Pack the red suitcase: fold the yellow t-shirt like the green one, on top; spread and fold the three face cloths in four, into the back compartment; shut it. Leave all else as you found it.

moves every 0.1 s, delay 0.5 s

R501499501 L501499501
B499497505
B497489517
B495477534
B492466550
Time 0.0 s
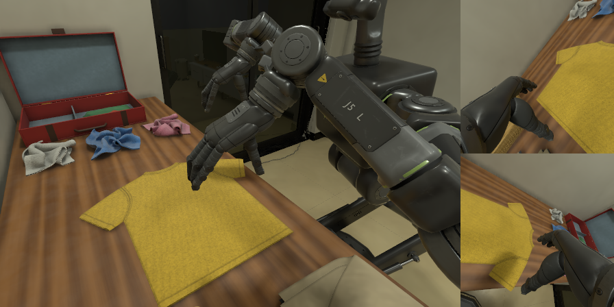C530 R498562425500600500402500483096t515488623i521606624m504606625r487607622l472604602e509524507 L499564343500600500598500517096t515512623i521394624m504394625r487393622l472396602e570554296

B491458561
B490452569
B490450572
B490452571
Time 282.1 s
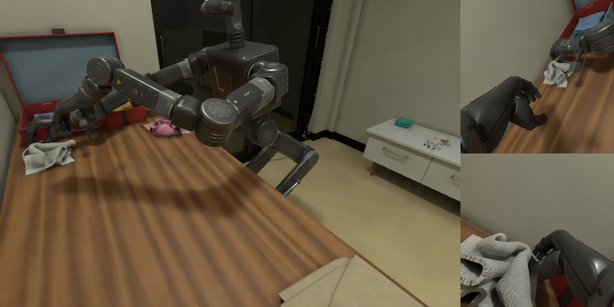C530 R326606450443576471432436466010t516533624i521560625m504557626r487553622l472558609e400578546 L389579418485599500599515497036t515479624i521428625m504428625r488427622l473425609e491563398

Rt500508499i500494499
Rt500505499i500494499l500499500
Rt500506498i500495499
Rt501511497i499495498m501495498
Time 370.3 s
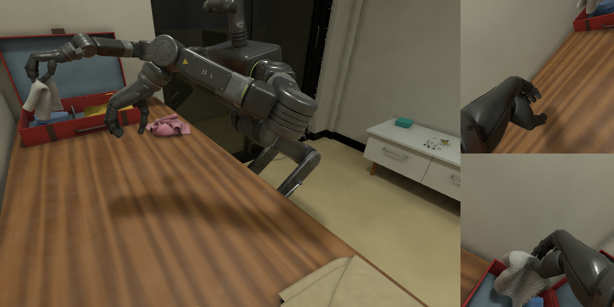C530 R316559492454584471429445455006t516534624i522555626m504555626r488548621l472549609e401546581 L435569400490600498597510520034t515478624i521429626m504429625r487428622l472426609e533550381

hold
hold
hold
hold
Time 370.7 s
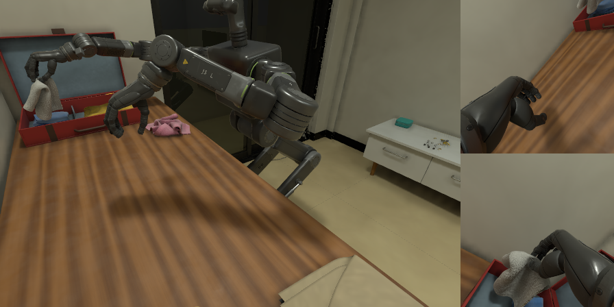C530 R316559492454584471429445455006t516534624i522555626m504555626r488548621l472549609e401546581 L435569400490600498597510520034t515478624i521429626m504429625r487428622l472426609e533550381

hold
hold
hold
hold
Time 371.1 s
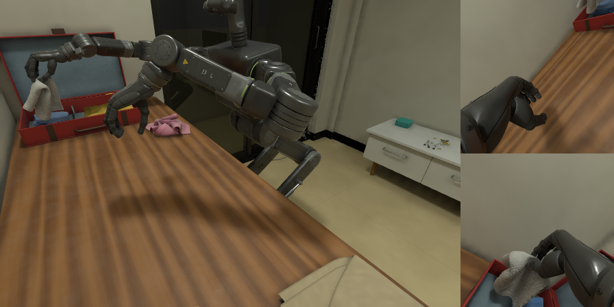C530 R316559492454584471429445455006t516534624i522555626m504555626r488548621l472549609e401546581 L435569400490600498597510520034t515478624i521429626m504429625r487428622l472426609e533550381

hold
hold
hold
hold
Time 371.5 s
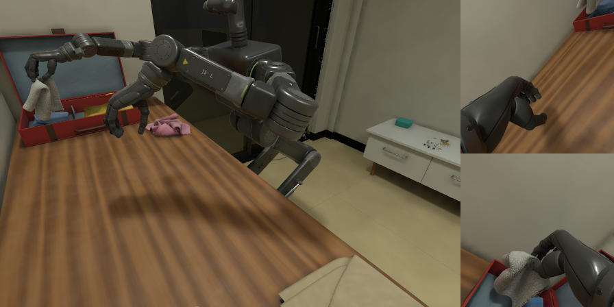C530 R316559492454584471429445455006t516534624i522555626m504555626r488548621l472549609e401546581 L435569400490600498597510520034t515478624i521429626m504429625r487428622l472426609e533550381

hold
R497500501
R491501502499500501500
R485504504499500502500
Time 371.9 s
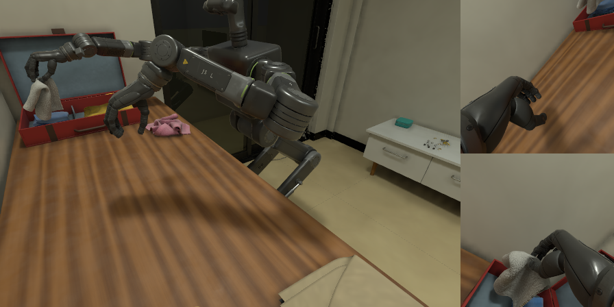C530 R316559492454584471429445455006t516534624i522555626m504555626r488548621l472549609e401546581 L435569400490600498597510520034t515478624i521429626m504429625r487428622l472426609e533550381

R481506505499500502500
R480508505499500502500
R480510505498500503500
R482512505498500503500
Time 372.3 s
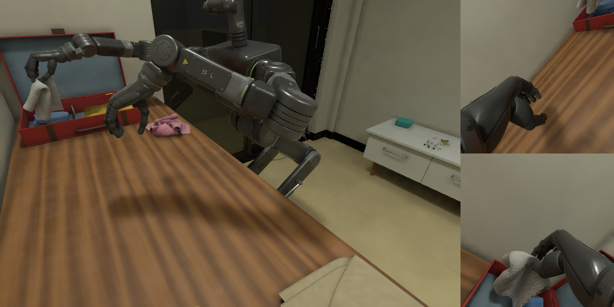C530 R316559492454584471429445456006t516534624i522555626m504555626r488548621l472549609e401546581 L435569400490600498597510520034t515478624i521429626m504429625r487428622l472426609e533550381

R483513505498500503500
R485515505499500503500
R487518505499500503500
R490519505499500502500
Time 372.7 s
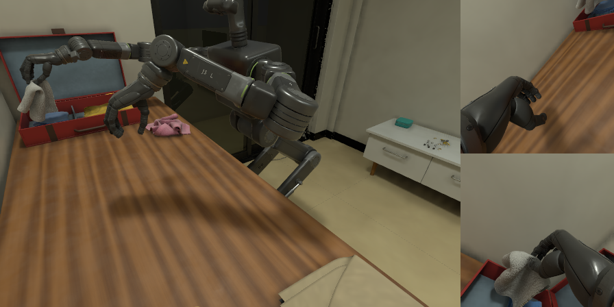C530 R310561494452582470430443456006t516534624i522555626m504555626r488548621l472549609e400548578 L435569400490600498597510520034t515478624i521429626m504429625r487428622l472426609e533550381

R491520505498500502500
R493521504498500502500
R495522503499501502500
R499522500499501502500
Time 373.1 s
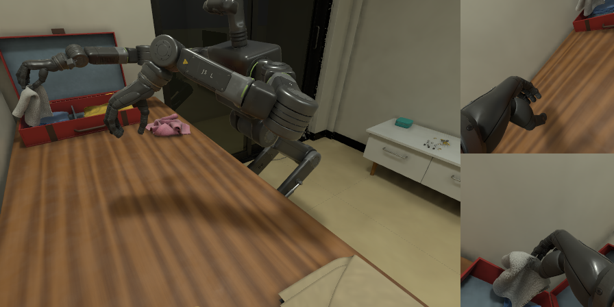C530 R302567495449580468432440457006t516534624i522556626m504556626r488548621l472549609e400551575 L435569400490600498597510520034t515478624i521429626m504429625r487428622l472426609e533550381

R502522498
R506520493
R510517489
R514512486499500501500
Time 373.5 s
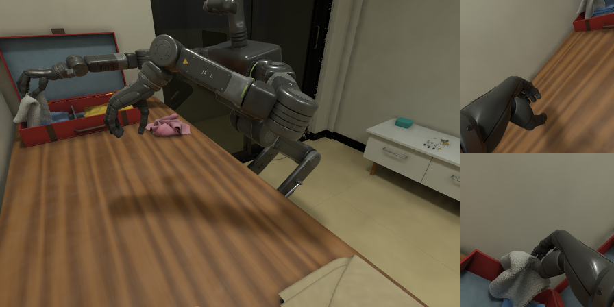C530 R297576497447578466434437458006t516535624i522556626m504556626r488548621l472549609e399555573 L435569400490600498597510520034t515478624i521429626m504429625r487428622l472426609e533550381

R517509486
R519507488
R520506491500500501500
R522506496
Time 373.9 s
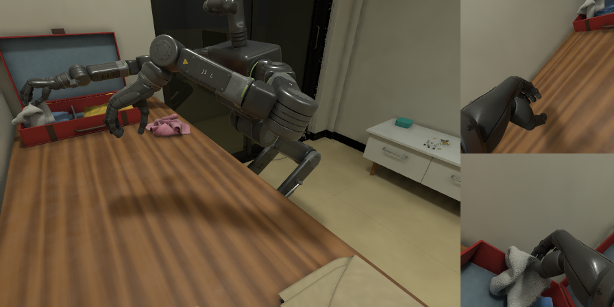C530 R297585497445577466435436459006t516535624i522556626m504556626r488548621l472549609e400562572 L435569400490600498597510520034t515478624i521429626m504429625r487428622l472426609e533550381

R523507501500500500500
R521508506501500498500
R519510509502499497500e504498516
R517511511503499496500
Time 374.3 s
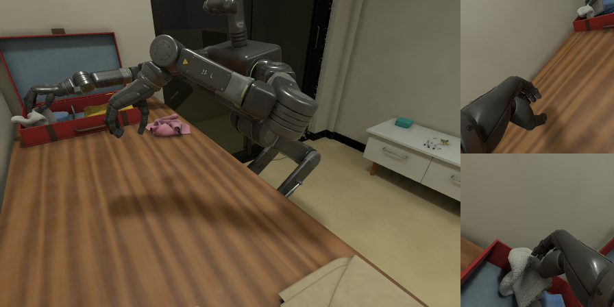C530 R303590491445576465435435460006t516535624i522556626m504556626r488548621l472549609e401570573 L435569400490600498597510520034t515478624i521429626m504429625r487428622l472426609e533550381

R516512512503500495500
R516514511504500492500
R515514510505500491500
R511510507506500491500
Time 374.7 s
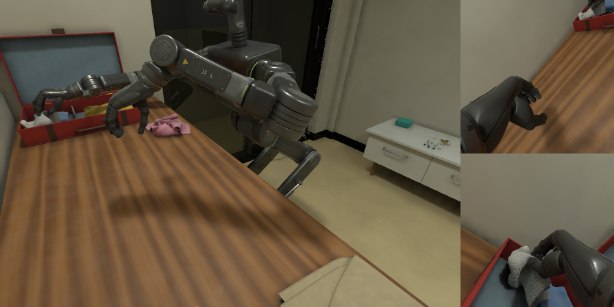C530 R310592490445576466436435460006t516535624i522556626m504556626r488548621l472549609e404575578 L435569400490600498597510520034t515478624i521429626m504429625r487428622l472426609e533550381

R508507505505500493500
R504502502503500496500
Ri499488495
hold
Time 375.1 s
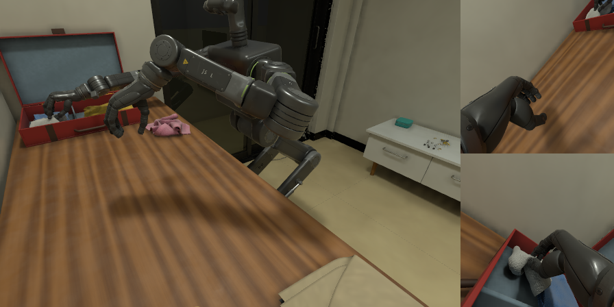C530 R317598495451581469431442457006t516535624i522556626m504556626r488548621l472549609e405574584 L435569400490600498597510520034t515478624i521429626m504429625r487428622l472426609e533550381

hold
hold
hold
hold
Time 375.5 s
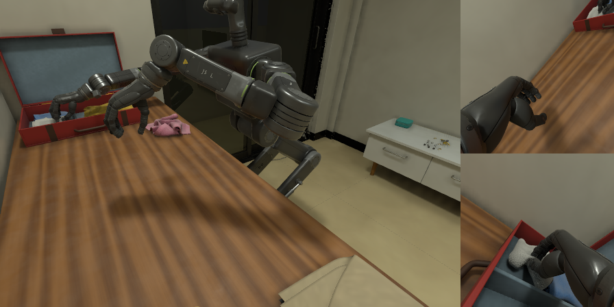C530 R321602497459587474426451454006t516534625i522555626m504555626r488548621l472549609e405571585 L435569400490600498597510520034t515478624i521429626m504429625r487428622l472426609e533550381

R502499499501500498500
R503500498502500496500
R504501497503500495500
R505502497504500494500
R504501497504500494500
R503499498503500496500
Ri498489496
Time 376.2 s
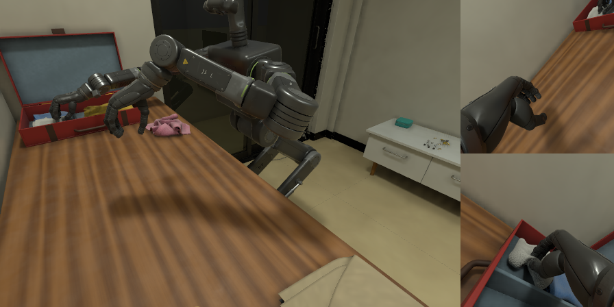C530 R321603497460588475425453453006t516534625i522555626m504555626r488548621l472549609e405571585 L435569400490600498597510520034t515478624i521429626m504429625r487428622l472426609e533550381

R502499500500500499500
hold
Rt501520493
hold
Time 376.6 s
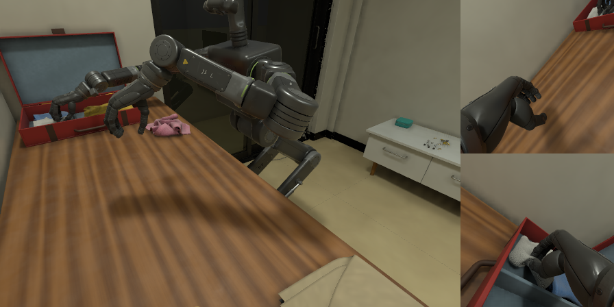C530 R322604496467592479422461451006t516534625i522555626m504555626r488548621l472549609e404569583 L435569400490600498597510520034t515478624i521429626m504429625r487428622l472426609e533550381

Rt501517494i499491496m500496498r500501500l500502500
Rt500506498i499502499m500505500r499511501l497510501
Rt499493499i500515500m500512499r500517501l499519501
Rt499488500i500517500m500512499r500519500l500522500
Rt499485500i500516499m500515499l502515499
Rt500491500i500507499m500509500r500510500l502508499
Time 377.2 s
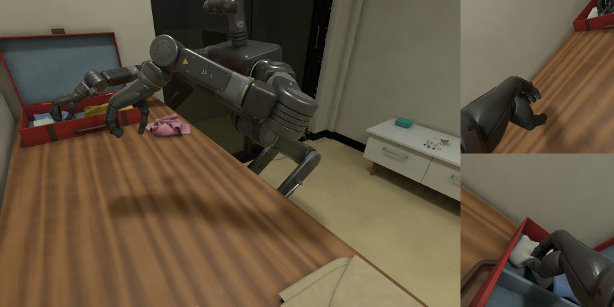C530 R323604496469593480421463451006t516534625i521555626m504555626r488548621l472549609e403568582 L435569400490600498597510520034t515478624i521429626m504429625r487428622l472426609e533550381

Rt500497500m500504501l501503499
Ri500499500
Rl500501500
R501498500
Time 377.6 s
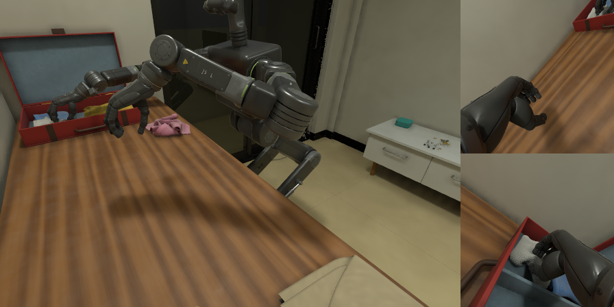C530 R323604496469593480421463451026t515526624i521569626m504566625r487566622l471569610e403568582 L435569400490600498597510520034t515478624i521429626m504429625r487428622l472426609e533550381

R501497500
R501496500
R501496501
R501495501
R501495501
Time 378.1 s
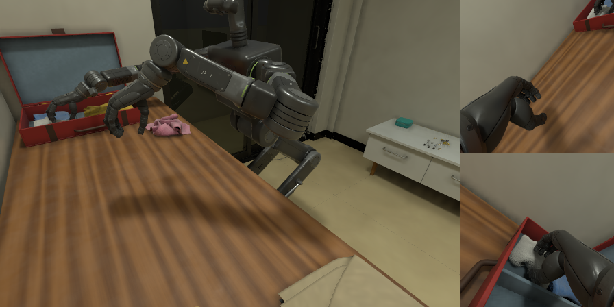C530 R323604496469593480421463451036t515521624i521573625m504572626r487573622l472575609e403568582 L435569400490600498597510520034t515478624i521429626m504429625r487428622l472426609e533550381

R501494500
R501495500
R501493500
R501491500
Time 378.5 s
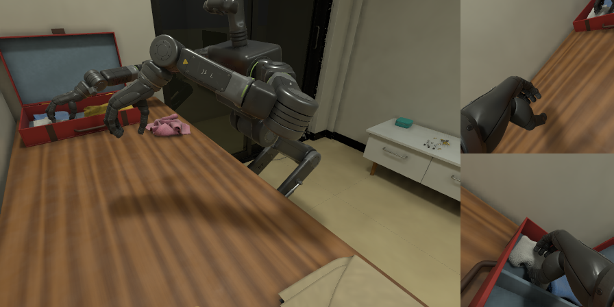C530 R323603496469593480421463451036t515521624i521572625m504572626r487573622l472575609e403568582 L435569400490600498597510520034t515478624i521429626m504429625r487428622l472426609e533550381

R501488501
R501485501
R501483501501500499500
R502479501
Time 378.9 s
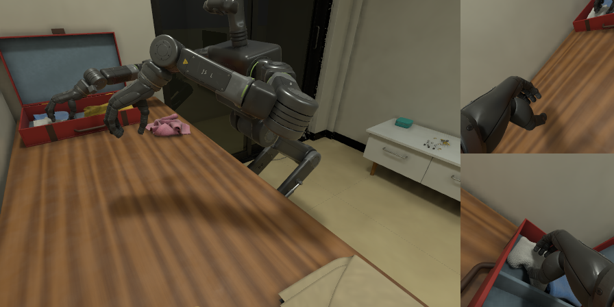C530 R323601496469593480421463451036t515521624i521572625m504572626r487573622l472575609e403567582 L435569400490600498597510520034t515478624i521429626m504429625r487428622l472426609e533550381

R504474502502500498500
R505470503503500496500e498483499
R506468505504500494500
R506470508504500493500
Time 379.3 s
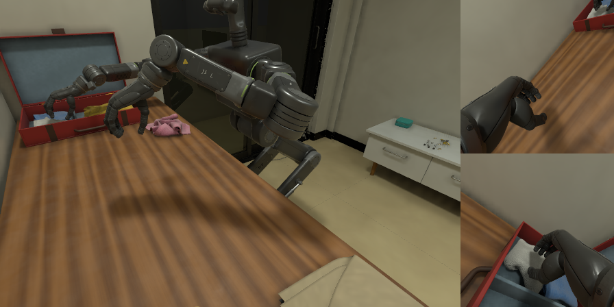C530 R323597496469593480421463451036t515521624i521572625m504572626r487573622l472575609e403566582 L435569400490600498597510520034t515478624i521429626m504429625r487428622l472426609e533550381

R508472510504500493500
R507475511504500494500
R507480509503500495500
R505487506502499497500
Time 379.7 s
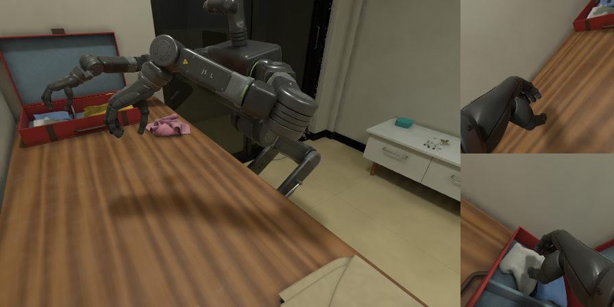C530 R324587497473595483420468450036t515521624i521572625m504572626r487573622l472575609e402562582 L435569400490600498597510520034t515478624i521429626m504429625r487428622l472426609e533550381

hold
hold
hold
hold
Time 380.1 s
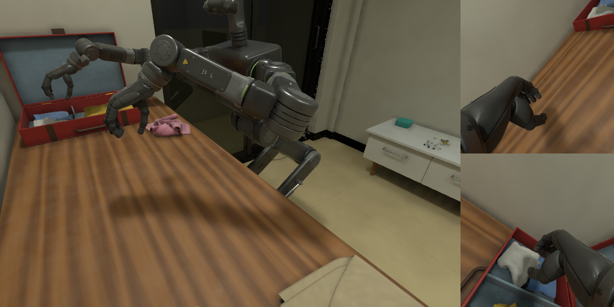C530 R327577501481597488417478448036t515521624i521572625m504572626r487573622l472575609e401555581 L435569400490600498597510520034t515478624i521429626m504429625r487428622l472426609e533550381

Rt500497501i500505502m500502500r500499499
Rt500487501i501515502m501511501r501487493l501494499
Rt500475500i502526500m501523501r502471475l504478490
Rt500471498i502526498m502529500r502469455l507464469
Ri502517498m502524499r502482457l505472458
Rt500489498i501509498r501494472l502487462
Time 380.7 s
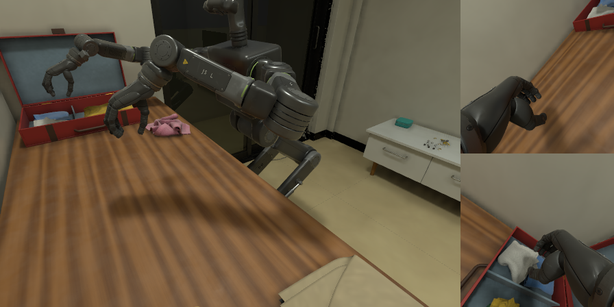C530 R328575502483598489417480447036t515521624i521572625m504572626r487573622l472575609e401554581 L435569400490600498597510520034t515478624i521429626m504429625r487428622l472426609e533550381

Rt500496499r500500490l501498481
hold
R501499501500501500500t500506501i500497500m500498499r500501496l500500497
R500502500500503499500t500512501i500492500m500492499l500501497
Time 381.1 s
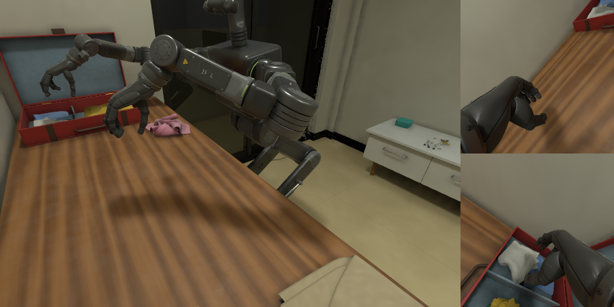C530 R328575502483598489417480447080t515499625i523597626m505593627r489545598l476552599e401554581 L435569400490600498597510520034t515478624i521429626m504429625r487428622l472426609e533550381

R499506499500506499500t500511501i500489500m500489500
R498511497501509498500t500512500m500488500
R497515496501512498500t500512500i500491499m500487500
R497517496501513498500t500513500i500488500m500488500
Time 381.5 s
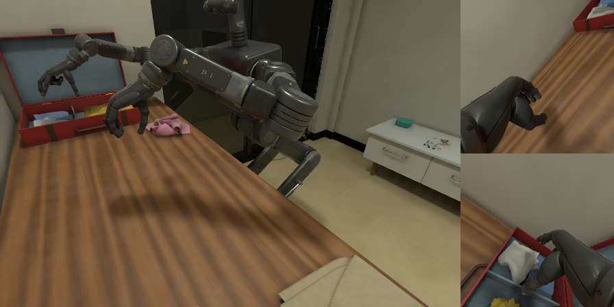C530 R328575502483598489417480447096t515488623i524604625m506606626r490539570l479538563e401554581 L435569400490600498597510520034t515478624i521429626m504429625r487428622l472426609e533550381

R496517497501513498500t500514500i500487500m500488500
R496516496501513498500t500511500i500487500m500488500
R496516496501513498500t500503500i500495500m500493500e497501484
R497516496501513498500t500502500i500496500m500495500
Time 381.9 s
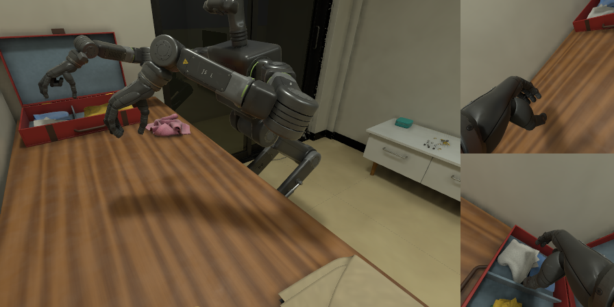C530 R327578502484598491414481453079t515500624i523593625m506596625r490540567l479539560e401554580 L435569400490600498597510520034t515478624i521429626m504429625r487428622l472426609e533550381

R497515497501513498500t500499500i500499500m500499500
R498512497501511499500t500506499i500496499m500497499r500500498l500500499
R498509498501508499500t500502500i500499500m500498500r500500499l500500499
R499504500500504500500t500505500i500497500m500497500
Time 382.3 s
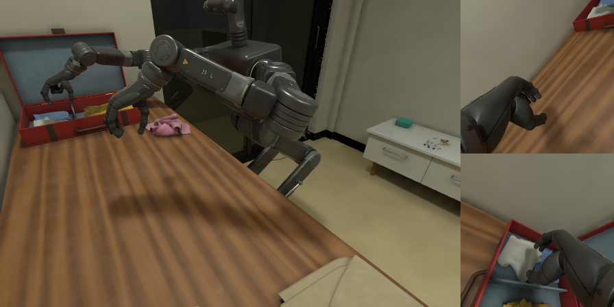C530 R325585500486599495406485469048t515516624i523579625m506581625r490540567l479539560e400556575 L435569400490600498597510520034t515478624i521429626m504429625r487428622l472426609e533550381

R501501500t500499501i500501501m500500501r500500501l500500501
Rt500499500
hold
hold
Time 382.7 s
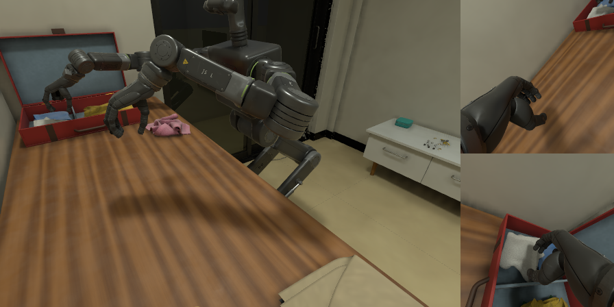C530 R324591499488599498402488486042t515518624i523575625m506576625r490540566l479539560e399557569 L435569400490600498597510520034t515478624i521429626m504429625r487428622l472426609e534550381

hold
hold
hold
hold
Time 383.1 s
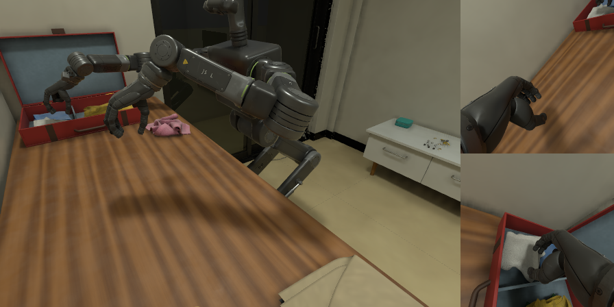C530 R323593498488599499401488489038t515521625i523573625m506574625r490540566l479539559e398557567 L435569400490600498597510520034t515478624i521429626m504429625r487428622l472426609e534550381

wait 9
R499503500
R498508498500501501500
R498515497500502503500
R498519497500503504500
R499521498499503504500
R500521498499503503500
R502521499
R503520500
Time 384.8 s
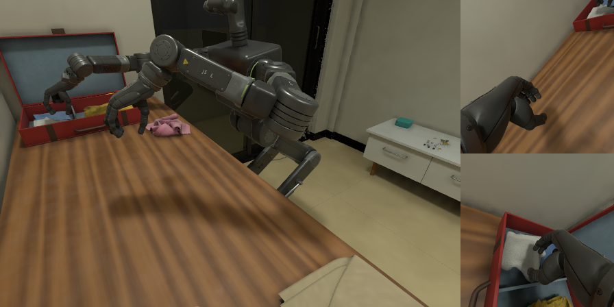C530 R323594498488599499401488489040t515519624i523574626m506575626r490540566l478539560e398558567 L435569400490600498597510520034t515478624i521429626m504429625r487428622l472426609e534550381

R503516501
R503512501
Re500499500
R502503501
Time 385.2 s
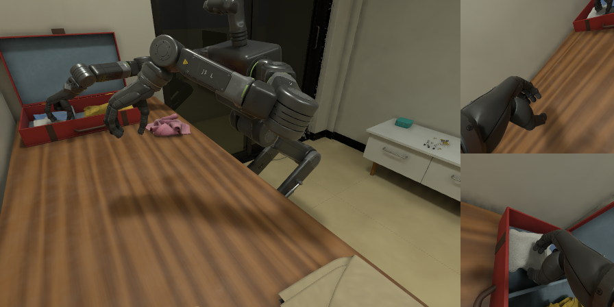C530 R322603497483598499402483493040t515519624i523574626m506575626r490540566l478539560e399562566 L435569400490600498597510520034t515478624i521429626m504429625r487428622l472426609e534550381

Ri500498499m500499499
Ri500497499
hold
Ri500497500m500499500
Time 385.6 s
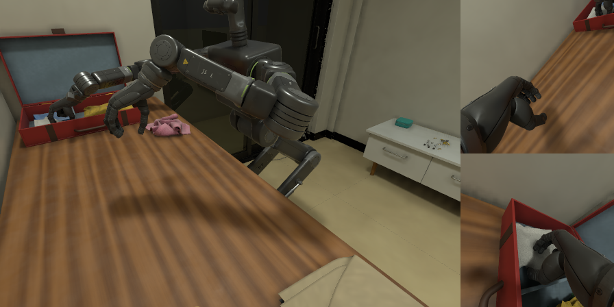C530 R323609497482598498402482494041t515519624i524575626m506575626r490540566l478539560e399566566 L435569400490600498597510520034t515478624i521429626m504429625r487428622l472426609e534549381

Rt500501500i500498500
R501500501500500501500t500504500i500495500m500496500
R501500501500500502500
R500500501500500503500t500504500m500496500
R500500501500500504500t500504500i500495500m500496500
R500500501500500504500t500504500m500496500
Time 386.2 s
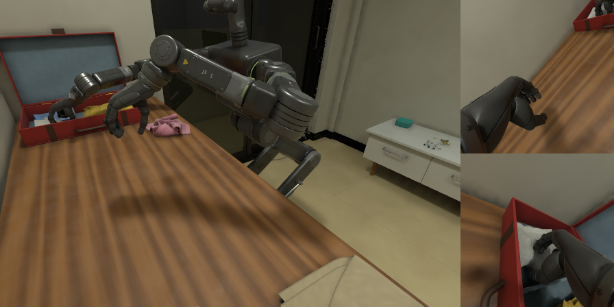C530 R323610497482598498402482494041t515519624i524576625m506575625r490540566l478539560e399565566 L435569400490600498597510520034t515478624i521429626m504429625r487428622l472426609e533550381

R500500501500500504500t500504500i500495500m500496500
R499500501500500505500t500504500i500495500m500495500
R499501501500500506500t500504500i500494500m500495500
R500501501500500507500t500505500i500494500m500495500
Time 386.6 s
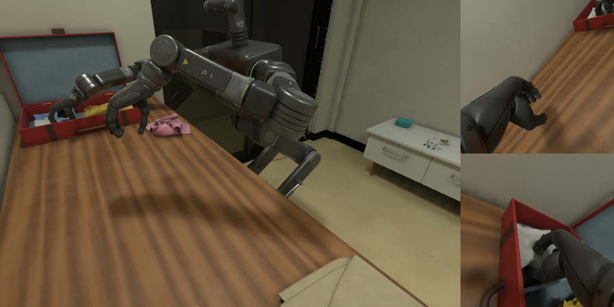C530 R322609497478598498403478494034t515523624i524572625m506571625r490540566l478539560e399565567 L435569400490600498597510520034t515478624i521429626m504429625r487428622l472426609e533550381

R500501501500500508500t500505500i500493500m500495500
R501501501499500508500t501506500i499493500m500494500
R501501501499500507500t501506499i499492499m500494499
R501500501500500505500t501503499i499491499m500493499
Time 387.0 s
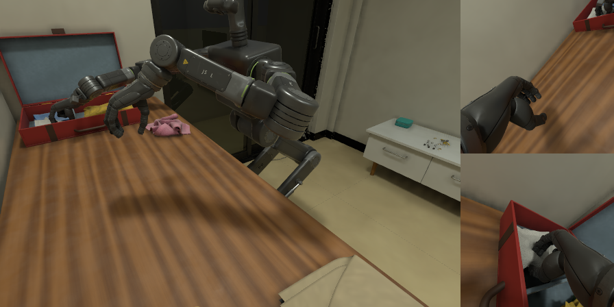C530 R322609497472596498404472494027t515526624i524569626m506567625r490540566l478539560e400566568 L435569400490600498597510520034t515478624i521429626m504429625r487428622l472426609e533550381

Ri500495499m500493499
Rm500493499
Rt501503500m500493499
Rt501503500m499492499
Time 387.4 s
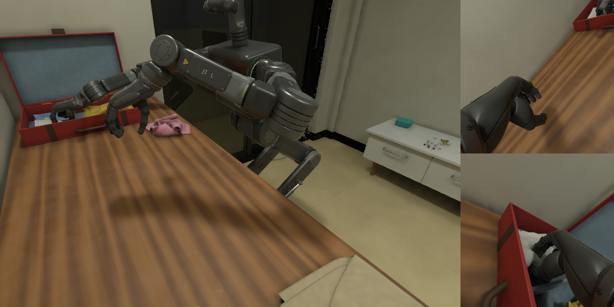C530 R321609497462592497408462494021t514528625i524565627m506563626r490540566l478539560e400568569 L435569400490600498597510520034t515478624i521429626m504429625r487428622l472426609e533550381

R501501500t501504499i499495498m499496498
Rt501510498i499492498m499494497r500500499l501500499
Rt501514497i498490498m499493496r500500497l501500497
Rt502516496i498489497m500491496
Ri498490497r500500497
